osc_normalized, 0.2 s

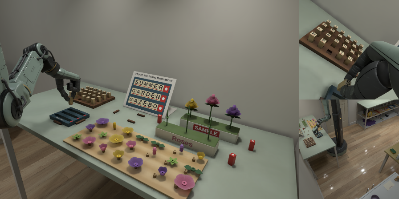R 188 421 81, 2 2 -100, 76 65 3, 2, tips 19 41 148, 21 71 150, 8 54 76, -14 51 67. Camera 351 -544 445, 22 90 -38, 97 -23 3

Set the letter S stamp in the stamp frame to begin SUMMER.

[-0.018, -0.071, -0.061, -0.003, 0.004, 0.014, 1.00, 0.000, 0.000, 0.000, 0.000, 0.000, 0.000, 0.000, 0.000, 0.000, 0.000, 0.000, 0.000]
